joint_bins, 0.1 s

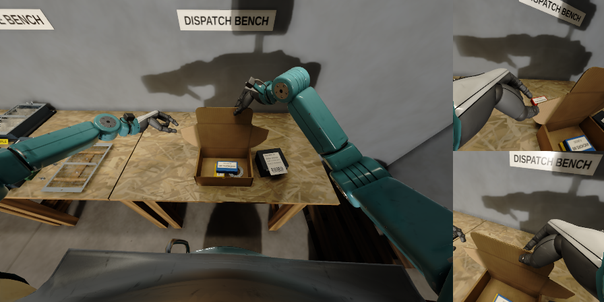R joints 53 15 -38 91 40 -73 55, 567 -14 303, -1 57 -82, 100 2 0, 0, tips 15 35 125, 16 54 126, 6 44 74. L joints 58 58 -75 83 127 -21 8, 557 238 217, 7 -82 -57, -100 -8 0, 11, tips 15 -29 124, 16 -66 125, 6 -44 74. Torso joints 492. Base. Head 2 51. Camera 98 3 643, 63 3 -78, 4 -100 0

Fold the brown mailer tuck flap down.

123 131 127 136 123 132 129 0 129 134 127 129 128 127 128 128 127 128 128 128 128 128 128 128 29 128 128 128 128 128 128 128 128 128 128 128 128 128 128 128
